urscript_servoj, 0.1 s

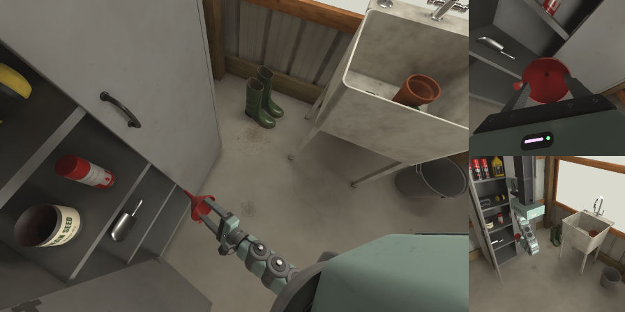R joints 15 -20 5 34 -49 -2 2, 379 -72 671, 92 -24 -31, 9 -64 77, 83. Torso joints 134. Base. Camera 244 -49 1436, 16 -33 -93, -90 -43 0
servoj([0.2664, -0.3474, 0.0823, 0.5957, -0.8624, -0.0436, 0.0431])
rq_move(63)
set_torso([0.134])
set_base([0.000, 0.000, 0.0000])

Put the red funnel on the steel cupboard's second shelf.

servoj([0.1315, -0.3208, -0.0321, 0.5762, -0.7382, -0.0373, -0.2125])
rq_move(0)
set_torso([0.133])
set_base([0.000, 0.000, -0.0001])
